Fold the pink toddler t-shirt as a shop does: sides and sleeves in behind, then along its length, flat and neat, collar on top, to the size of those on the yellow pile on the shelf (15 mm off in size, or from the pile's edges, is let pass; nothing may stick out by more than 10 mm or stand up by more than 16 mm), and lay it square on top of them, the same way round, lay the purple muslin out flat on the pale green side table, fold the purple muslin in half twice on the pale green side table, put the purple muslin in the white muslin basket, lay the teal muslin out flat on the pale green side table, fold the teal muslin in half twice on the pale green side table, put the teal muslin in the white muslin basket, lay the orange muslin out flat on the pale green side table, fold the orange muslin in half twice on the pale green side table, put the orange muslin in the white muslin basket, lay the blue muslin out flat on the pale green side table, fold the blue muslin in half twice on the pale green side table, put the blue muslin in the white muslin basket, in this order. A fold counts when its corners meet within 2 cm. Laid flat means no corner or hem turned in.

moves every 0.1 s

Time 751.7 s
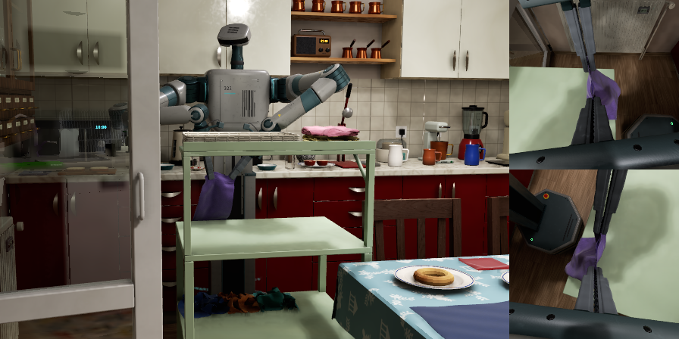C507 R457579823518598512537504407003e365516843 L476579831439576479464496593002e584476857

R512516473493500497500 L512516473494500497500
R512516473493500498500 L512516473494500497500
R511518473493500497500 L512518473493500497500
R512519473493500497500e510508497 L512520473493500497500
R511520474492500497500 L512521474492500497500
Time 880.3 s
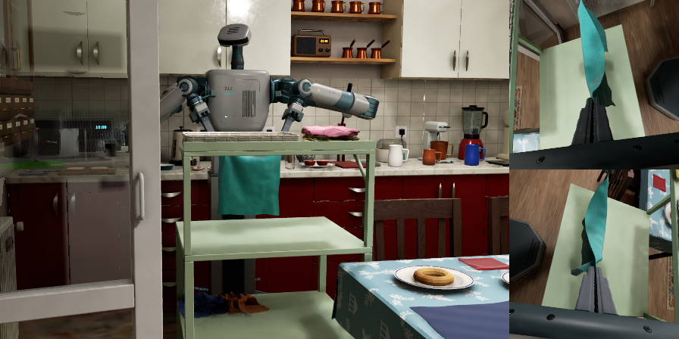C507 R464546819546588487519476405002e368536850 L525546831463588470480524595002e623506890

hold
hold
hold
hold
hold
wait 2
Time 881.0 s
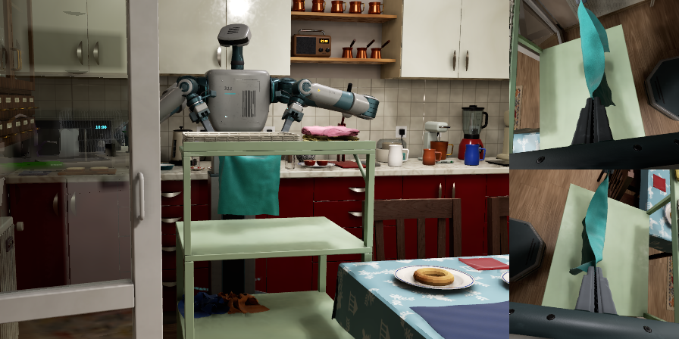C507 R464546819546588487519476405002e368536850 L525546831463588470480524595002e623506890

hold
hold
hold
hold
R500499496497501503500 L501500497498500499500
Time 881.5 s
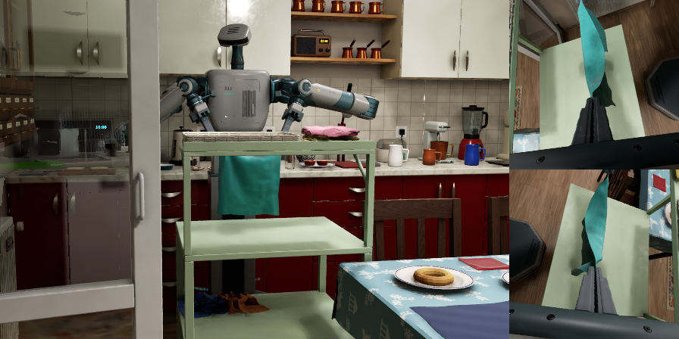C507 R464546819546588487519476405002e368536850 L525546831463588470480524595002e623506890

R501500491494503506500e505488490 L502500492496500498500
R501500487491504509500e505480486 L503501488494500496500
R502500486490504510500e506479485 L504501487493499496500
R501500486490504509500e507480486 L505501487493499496500
R502501486491504509500e507479485 L505501487493499496500
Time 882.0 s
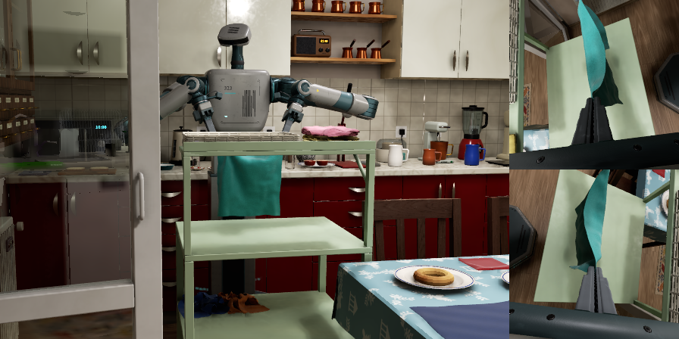C507 R465546814536590476518468407002e370530846 L526546827467587464481531593002e622506889

R501501486491504509500e509482486 L504501486493499496500
R501501485491504510500e511478484 L504501486493499496500
R501501485490504510500e511478485 L504501486493499496500
R502500485490504510500e510475484 L504501487493499496500
R502500486490504509500e512474485 L504501487493499496500
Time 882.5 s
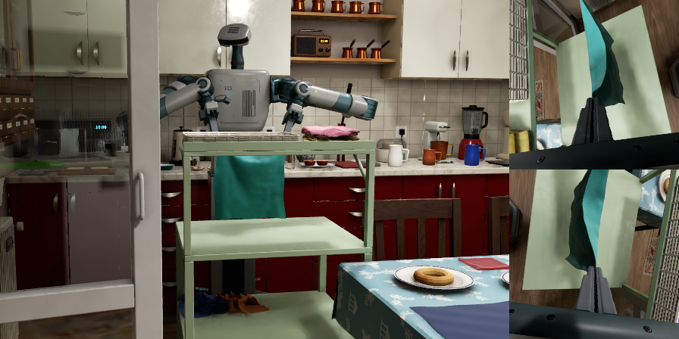C507 R465547808522590463518459411002e374521840 L528547820472585455482541589002e621506888

R501500487491504508500 L504501488493499496500
R500500490494503506500 L503501491
hold
hold
hold
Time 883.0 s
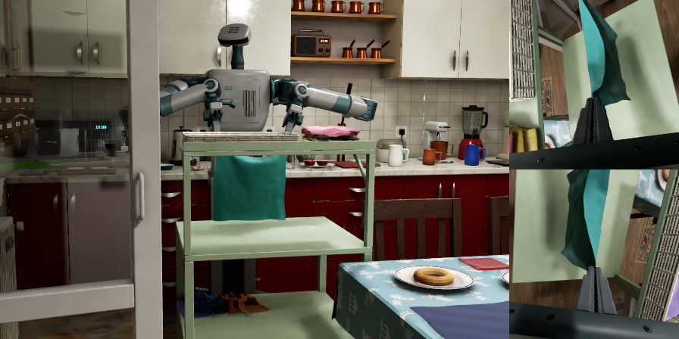C507 R466548804513588455518453413002e377516836 L529548817475583450482547587002e621507887

R500499502499500500500
hold
hold
hold
hold
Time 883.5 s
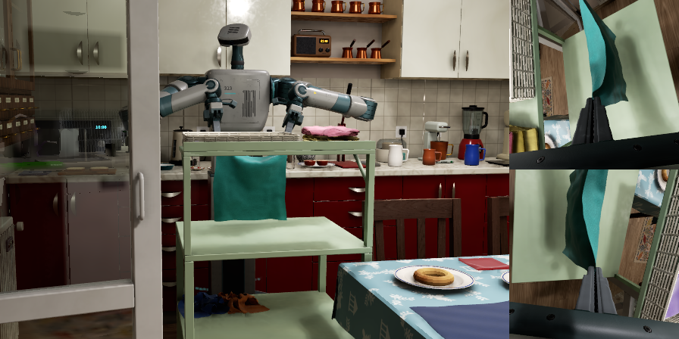C507 R466548804513588454518453414002e377516836 L529548817475583450482547587002e621507887

hold
hold
hold
hold
hold
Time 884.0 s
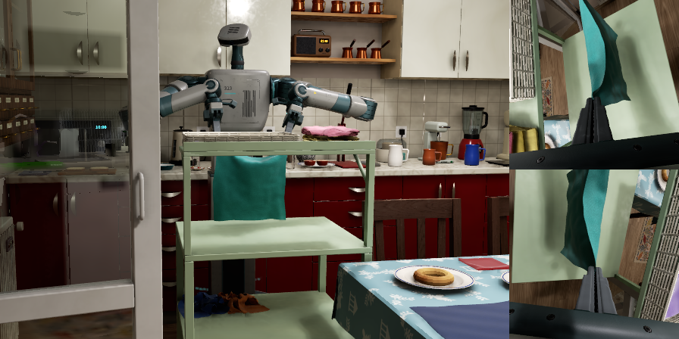C507 R466548804513588454518453414002e377516836 L529548817475583450482547587002e621507887

hold
hold
hold
hold
hold
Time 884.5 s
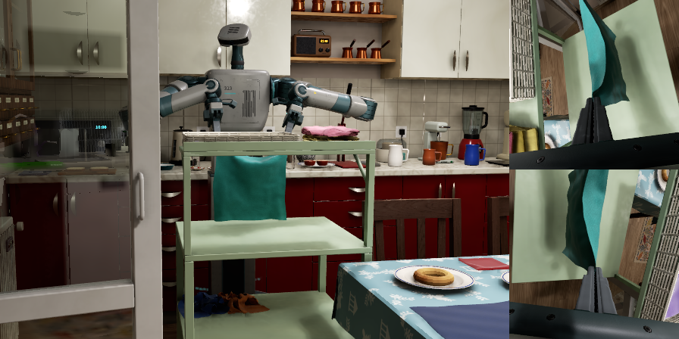C507 R466548804513588454518453414002e377516836 L529548817475583450482547587002e621507887

hold
hold
hold
hold
R495500492497500499500 L495500492496500499500
R490501483494500498500 L491501483493500499500
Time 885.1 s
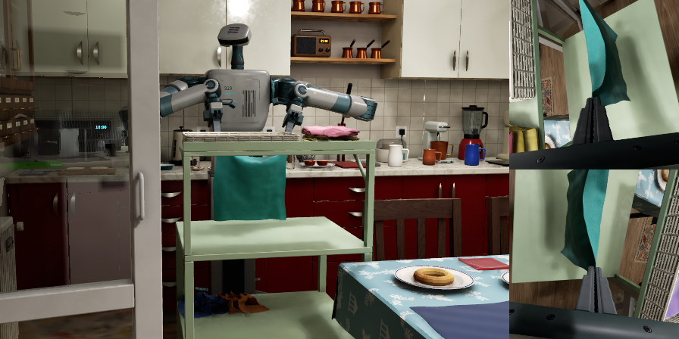C507 R466548803513588454518452414002e377516837 L529548816475583450482547586002e620507887

R485503475491499497500 L487502476491500498500
R484503473490499497500 L485502473490500498500
R483503473490499497500 L485502473489500497500
R484503473490499497500 L486502473489500498500
R485502473490499497500 L486502474488500498500
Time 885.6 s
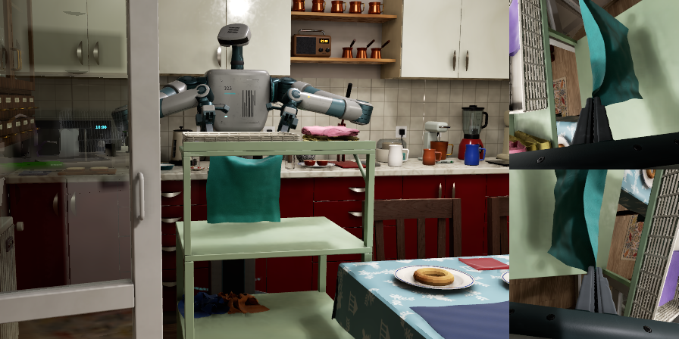C507 R460549792517581444517441421002e368518842 L523549806478576439484559579002e615512882

R485503473489499496500 L487502473489500498500
R485502473489499496500 L486503473489500498500
R485503473489499496500 L487502473489500498500
R490503474489499496500 L492503474488500498500
R497504475489499496500 L498504475488500498500
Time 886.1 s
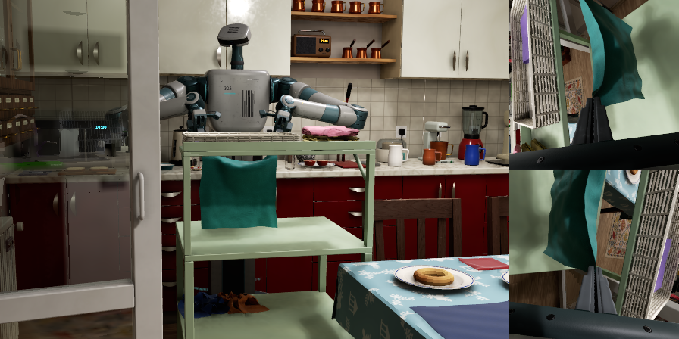C507 R454551781521571433514430430002e359520849 L518551794480567429486570570002e608517878

R503504475489498496500 L504504476488500498500
R506504476489497496500 L506504476488500498500
R506504475488497496500 L507505476488500498500
R506504476488498496500 L506504476488500497500e496512502
R506504476488498496500 L506504476488500497500e495513502
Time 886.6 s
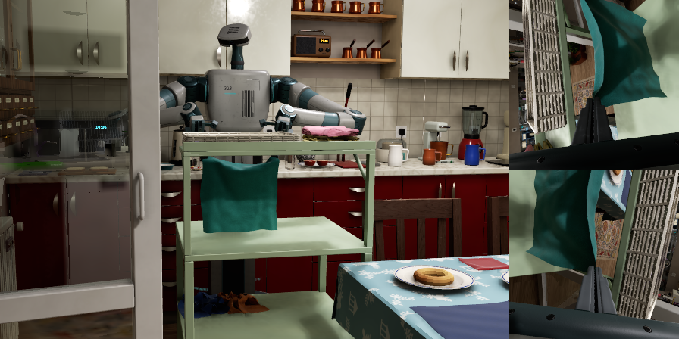C507 R455553770527559424512419442002e358525852 L520553784482555419488581558002e607523879

R506504478489498496500 L505504477488500498500e495513502
R504502484492498497500 L504503484e496511502
L502501492495500499500
hold
R500498501
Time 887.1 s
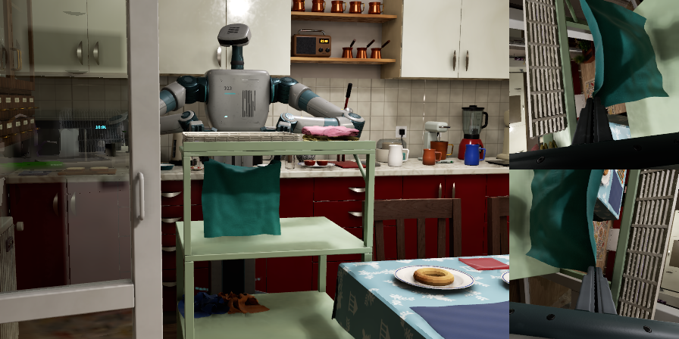C507 R457554764531550419510414451002e359529854 L521554777483547413490587549002e606526879

hold
hold
hold
hold
R501499500
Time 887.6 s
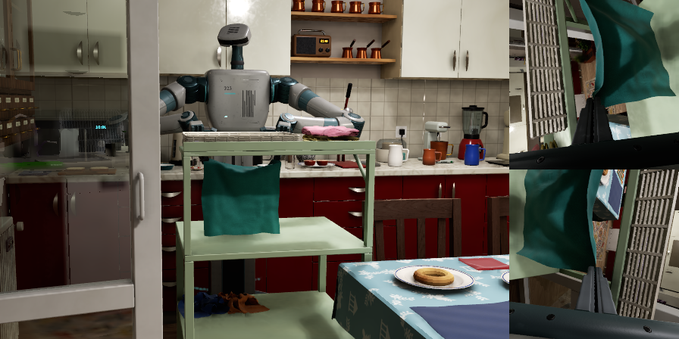C507 R457554764531550419510414451002e359529854 L521554777483547413491587549002e606526879

hold
hold
hold
hold
hold
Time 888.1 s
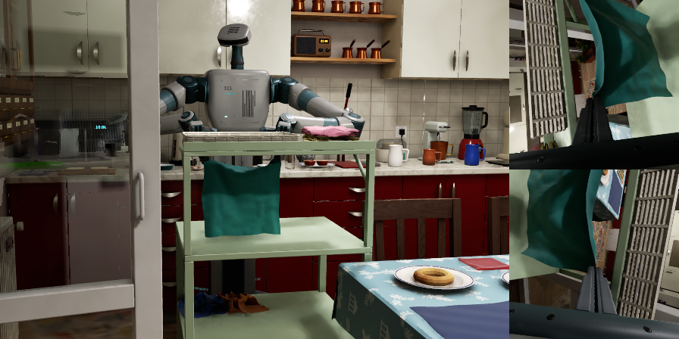C507 R457555764531550419510414451002e359529854 L521554777483547413491587549002e606526879

hold
hold
hold
hold
hold
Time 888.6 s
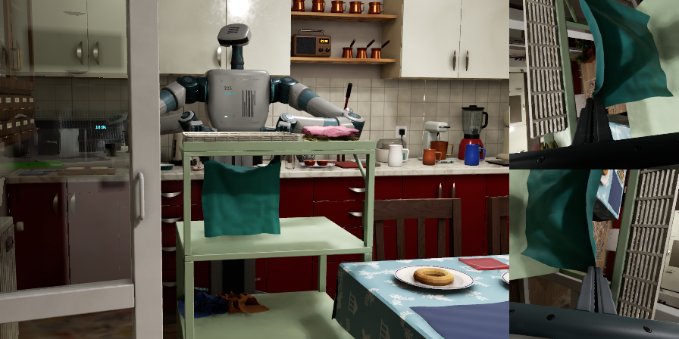C507 R457554764531550419510414451002e359529854 L521554777483547413491587549002e606526879

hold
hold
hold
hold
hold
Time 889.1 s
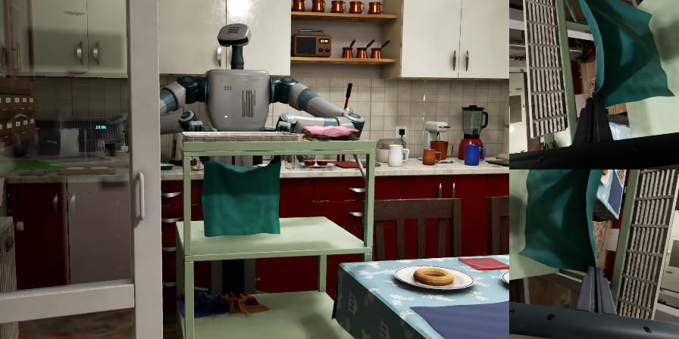C507 R457554764531550419510414451002e359529854 L521554777483547413491587549002e606526879

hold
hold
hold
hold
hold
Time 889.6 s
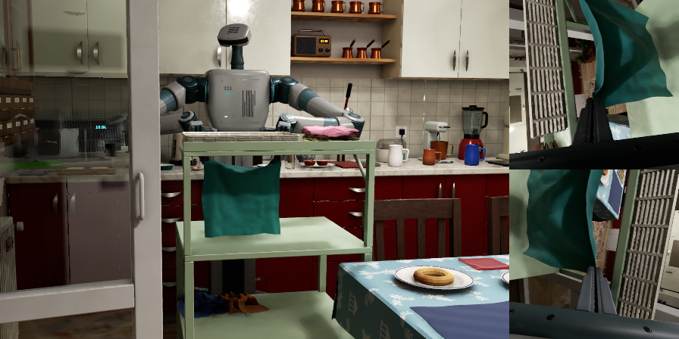C507 R457555764531550419510414451002e359529854 L521554777483547413491587549002e606526879

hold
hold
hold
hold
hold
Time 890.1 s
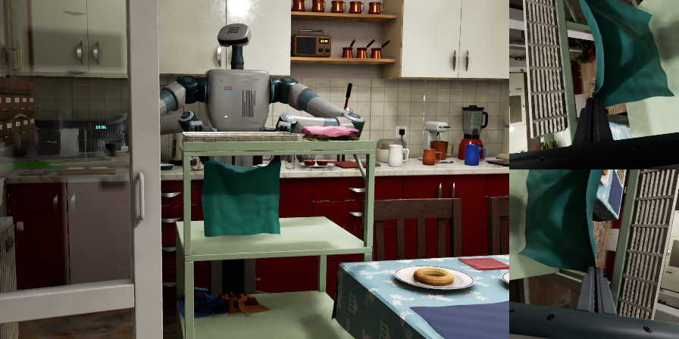C507 R457554764531550419510414451002e359529854 L521554777483547413491587549002e606526879

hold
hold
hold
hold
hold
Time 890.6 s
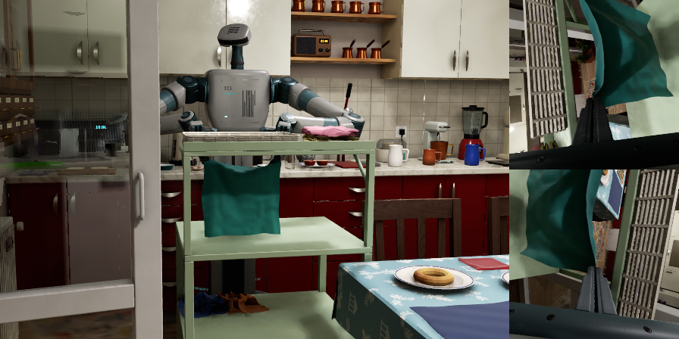C507 R457555764531550419510414451002e359529854 L521554777483547413491587549002e606526879

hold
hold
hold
R499504507 L500505507500500501500
R497509513501499499500 L500510512501500501500
R496514518 L499515517501499501500
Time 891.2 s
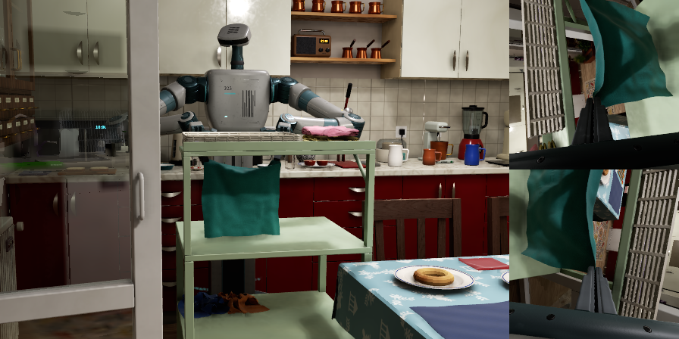C507 R456556765531550419510414451002e358530854 L521556779483547414490586549002e606527880

R495515521502499499500 L499517519501499501500
R495517522502498499500 L498519521
R495520522502498499500 L497520522502500501500
R496521523502497499500e493518519 L497522523
R496522523503497499500e495525523 L496522523503500500500
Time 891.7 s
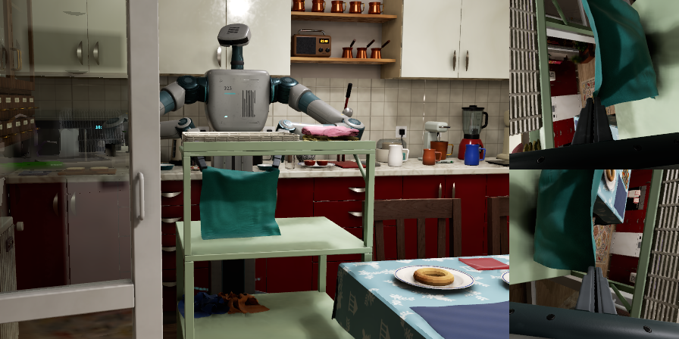C507 R454563773534552421510415449002e354533860 L520563786482549415489585551002e607533884

R496522524503497499500e497530526 L496522524
R496521524502498499500e497528526 L496521523502500500500
R496522523502498499500e497526526 L495522524502500501500
R496522523502498499500e497525527 L495522524502500501500
R496523524502498499500e500530532 L495523525502500501500
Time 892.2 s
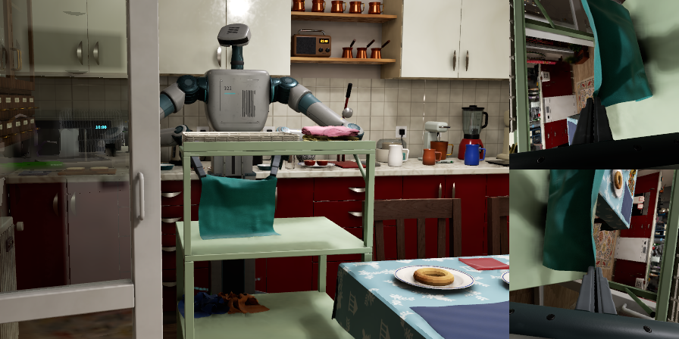C507 R452572782538554425511417446002e352544871 L518573796482552416488583554002e607539889

R496524525501498499500e502536537 L495524525
R495524526501498499500e505538541 L495525526501500500500
R495524526501498499500e505537543 L495525526501500500500
R494524526501498499500e505533543 L495524526
R494525526501498499500e505528542 L495525526501500500500
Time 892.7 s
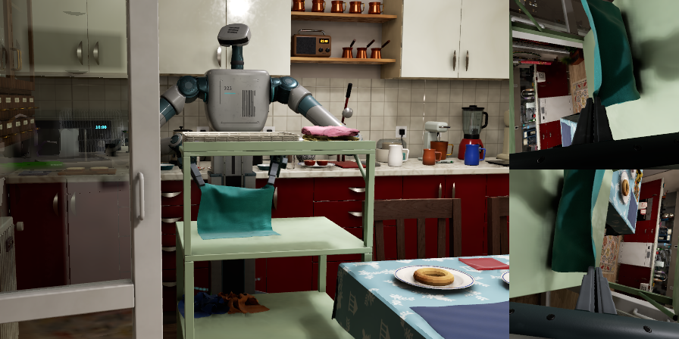C507 R451583792541555427512418444002e352557887 L516583805482553417488582555002e606546894

R495525526e504524540 L495525526501500500500
R495525526501499498500e503521539 L495525526
R496525527501498498500e502518537 L495525526501500500500
R495525526e501515536 L495525526
R495525526501498499500e501512535 L495525527501500501500
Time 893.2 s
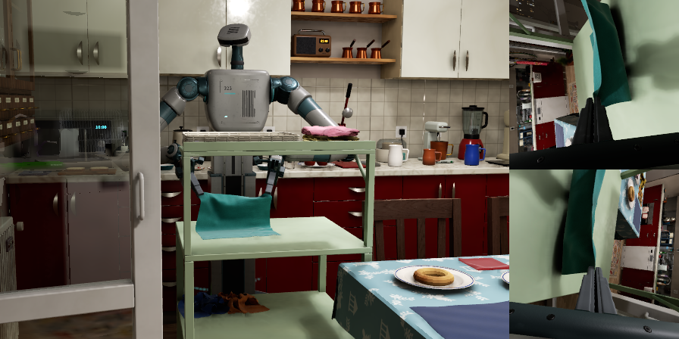C507 R448593802544555429511419443002e353565903 L514593816482554418488582557002e605553901

R495523525501498499500e501509532 L495523525
R497517519 L496517519
hold
R500503504
L500500501501500500500
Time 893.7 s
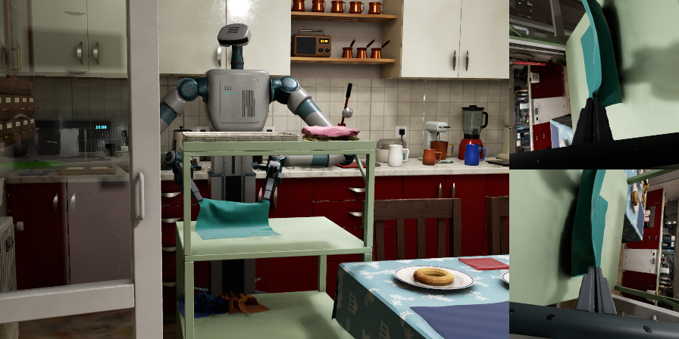C507 R447600809546556431512419443002e353568912 L512600822482554418487581557002e604557906

hold
hold
hold
R499505508e502504509 L499505508
R497511514e504507519 L498511514
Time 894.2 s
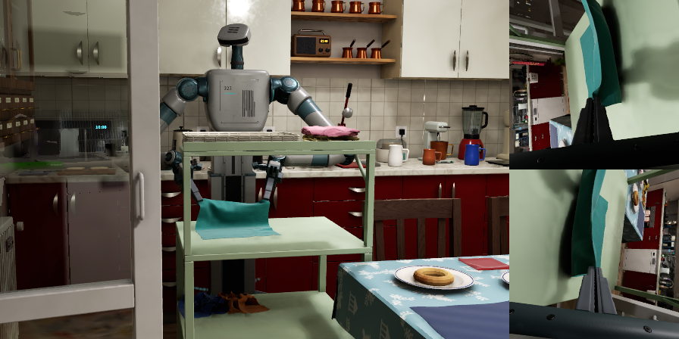C507 R447600809546556431512419442002e353568913 L512600822482555419487581558002e604557905

R496516519e506510528 L497517520
R496517521e507509531 L497518522499500499500
R496518521500499500500e507508531 L497518522
R496518521e507507530 L497518521
R495519521e505506529 L497518521
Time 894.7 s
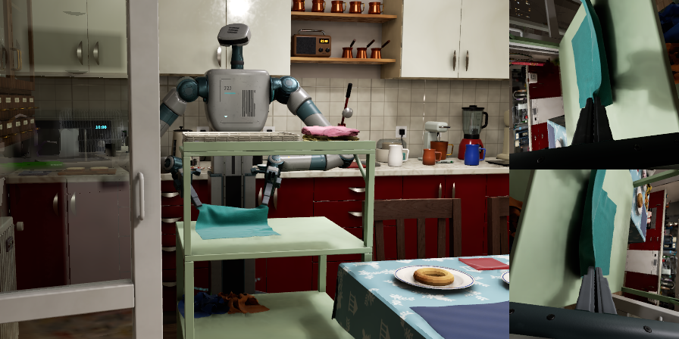C507 R445607817547556431512419443002e355571924 L511607830482555418488581557002e603561911

R496518521e505505529 L497518521
R496518522e507505531 L496518523
R496518522499500499500e509505533 L496518523
R496519524e510505535 L496519524499500500500
R495518523498500499500e510504534 L496518523498500500500
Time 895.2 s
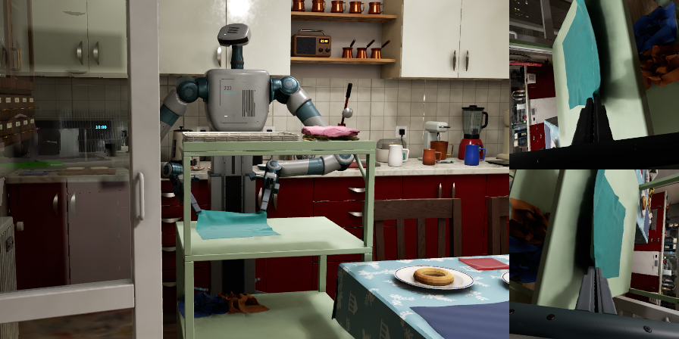C507 R444615825547555431512419443002e358573937 L509615839482555418488581557002e602566918

R496515522e509503531 L496516522
R496512519498500500500e507502527 L496512519498500499500
R496509517e506501524 L496509518
R497508516498500500500e505500521 L497507516
R497505512e504499515 L498505512499500500500
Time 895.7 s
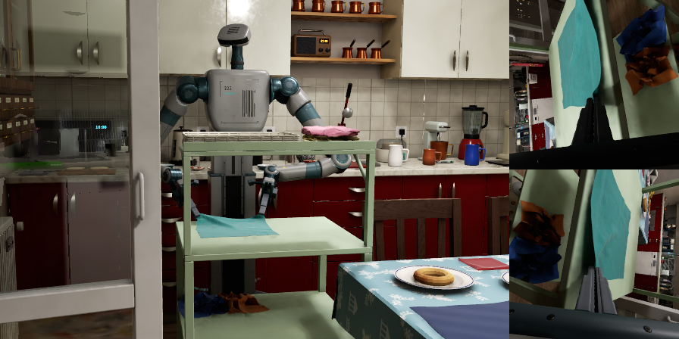C507 R442620833548553430512418445002e361573948 L508620846482553417489582555002e600570924

Re502499508
hold
hold
hold
hold
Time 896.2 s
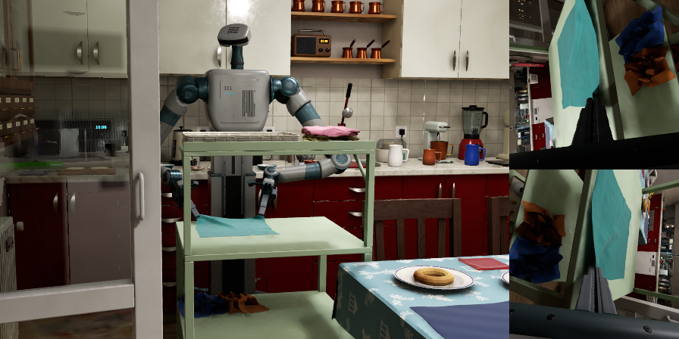C507 R442621834548553430511417445002e361573951 L508621848482553417489583555002e600570925

R501497500500500500512 L500498500500500500512
R501496499e505503501 L500497499
Re505503501
hold
hold
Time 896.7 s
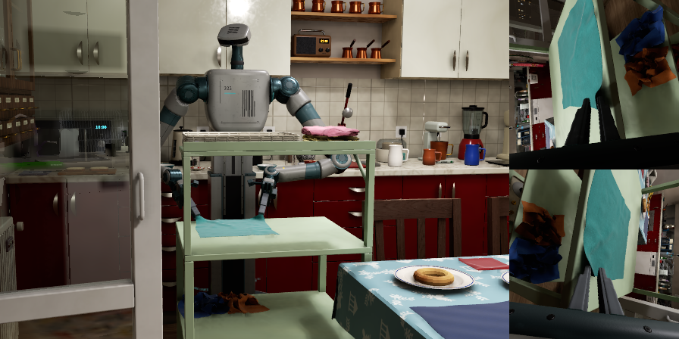C507 R442620834548553430511417445014e362574951 L508621847482553417489583555014e600570925

L500498501
hold
hold
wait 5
R497499507e500498508 L501499508499500500500
R493499514499499499500e499495517 L502499515
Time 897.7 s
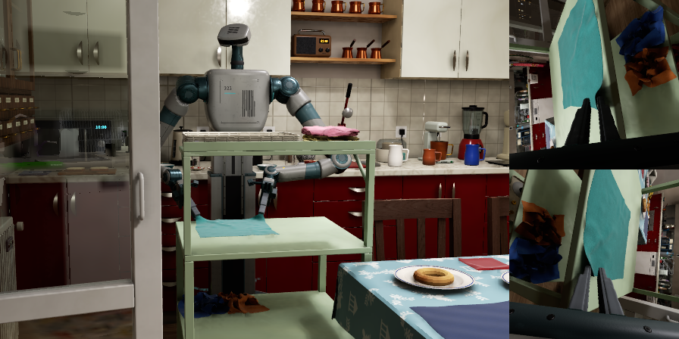C507 R442620834548553430511417445014e362574951 L508620848482553417489583555014e600570925

R490499520e499492524 L502499522498500500500
R489498522e499491526 L502498524
R490494521500499499500e500492524 L501495523499500500500
R492491519501499499500e501492522 L500491522501500500500
R494488518502498500500e502493521 L499488520502500500500
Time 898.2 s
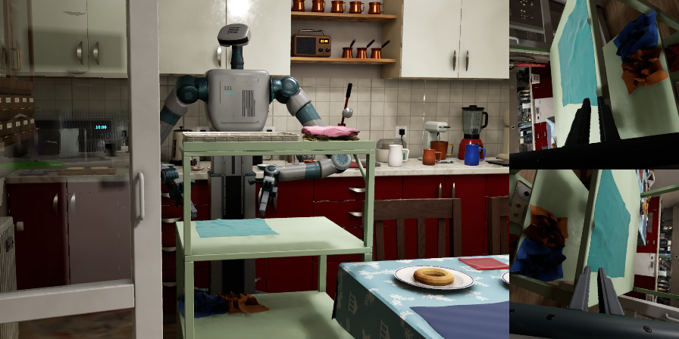C507 R438619842550552431511417445014e362570961 L508619856482552416489583554014e602571931

R494487517502499500500e502494520 L498487519
R496490514502499500500e502496515 L499491514502500500500
hold
hold
hold
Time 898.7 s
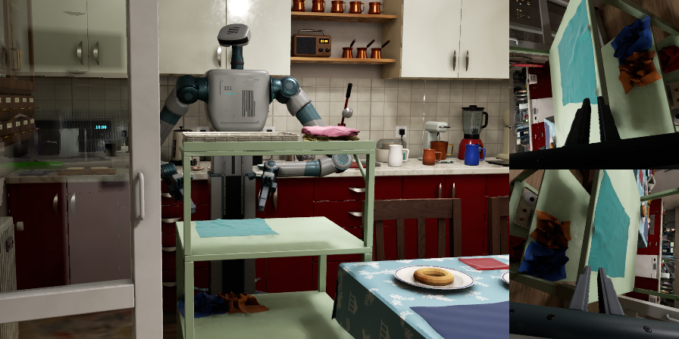C507 R436616847550554432512418444014e362569966 L508616861482554418489582556014e602571933

hold
L500499501
hold
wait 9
R502507502494500499540e506500507 L500507501494500499540
R503514502489500498540e509500512 L500515501489500498540
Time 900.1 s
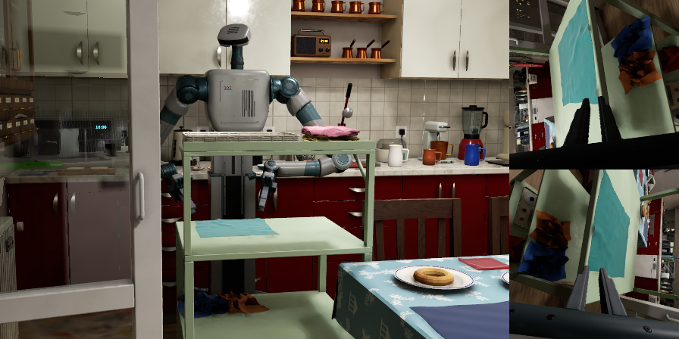C507 R436616846551553432511418445034e363569967 L508616861482553417489583555031e602571933

R504521503484500497532e508500511 L500522501484500497535
R503523503482501497500e500499502 L501522502482500497500
R503524503482501497500 L500523502482500497500
R503523502482501497500 L500522500483500497500
R505518495484501497500 L499518492484500497500e483511502
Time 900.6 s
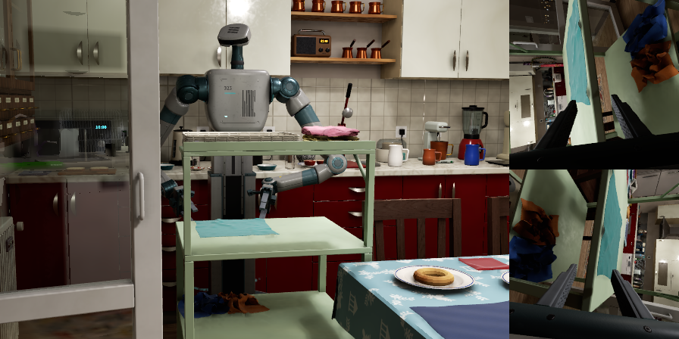C507 R438625847552534421508407465066e363569966 L508625861484533407492593535066e597576940

R508512487486501497500 L499513484486500497500e484509493
R511508480488500498500e502513468 L499508477488500497500
R512506477489500498500e504515466 L501506473489500498500
R512505474492500499500e505514466 L501505470
R512504474e506512470 L502504470496500499500
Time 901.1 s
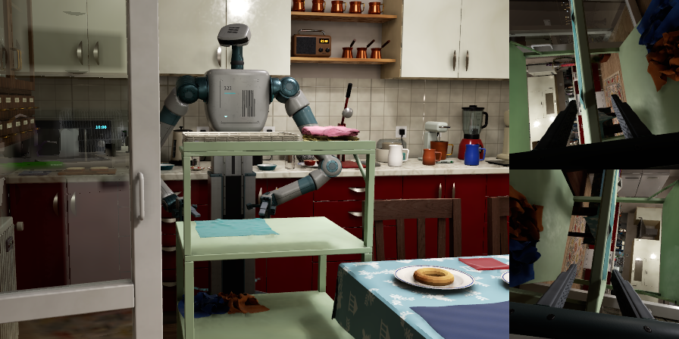C507 R442630840552517417504402482066e363574954 L508630852485517403496598518066e591579936

R509502481 L501502478
R505501490
L501500497
hold
hold
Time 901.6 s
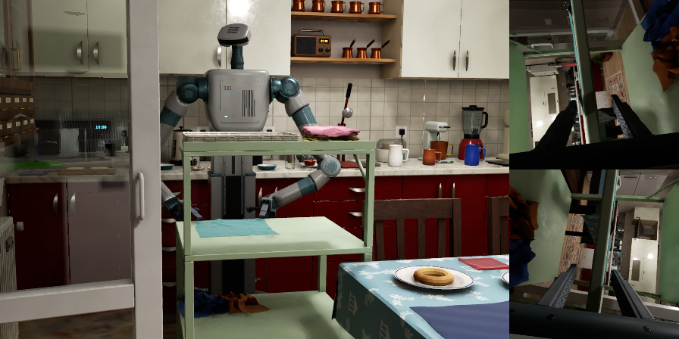C507 R444630835552516416504401483066e364576949 L508630847485516402496599517066e589579933

hold
hold
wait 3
R500502501 L500502501
R500505500 L500504501
R500507500 L500506501
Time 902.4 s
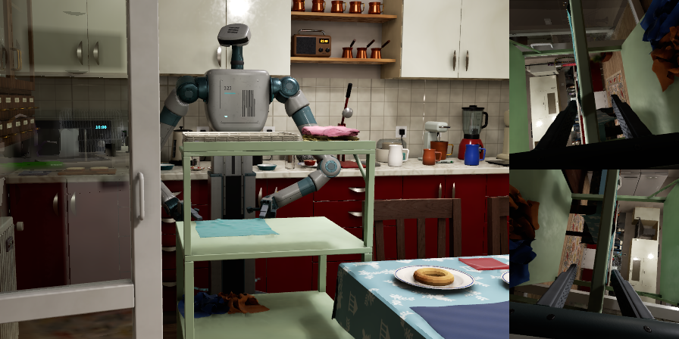C507 R444632835552516416504401483066e365576949 L508631847485516402496598517066e589579933

R500507500500500499500 L500506501
R500505501
L500503501
L500501501
hold
hold
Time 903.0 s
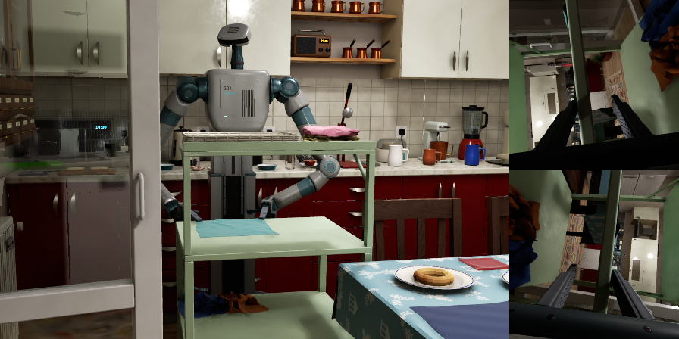C507 R444633835552516416503401484067e365576947 L508633847485516402496599517066e588580933

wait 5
R500500505 L499499505
R499500508 L498499509
R498500512501500501500 L498499513
R497499513 L498500514
R497499514 L498500514
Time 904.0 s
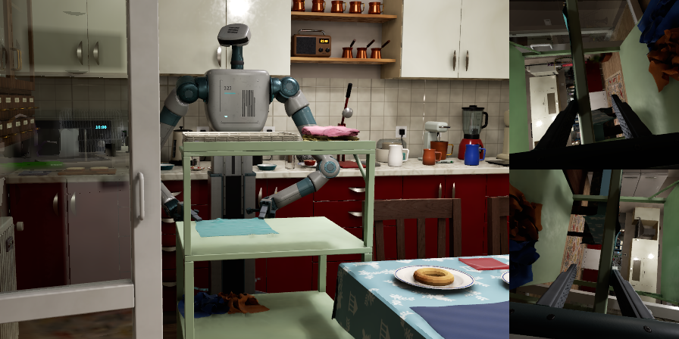C507 R443633838552516416504402483067e364575949 L507633850485516402496598517066e588580935

R497500514 L497500514
R498500514 L497499514
R498500513 L497499514
R499499510
L499499506
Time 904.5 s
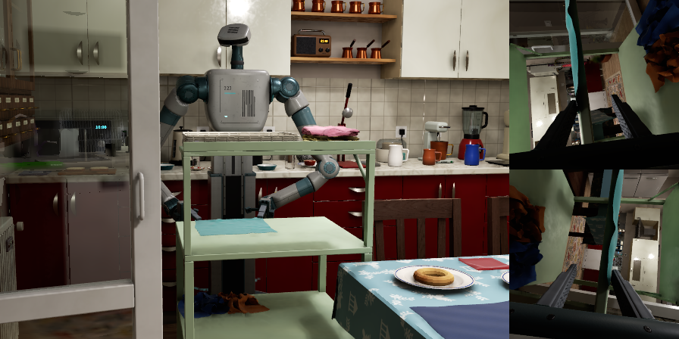C507 R442633842552517416504402483067e363574953 L506633855485516402496598517066e588581938

R500495503 L500495503
R500491502 L500491502
R499485503498500500500 L500486502499500499500
R499482504496500499500 L500483503497500499500e504498499
R499480504495500499500 L500481504495500499500e504498499
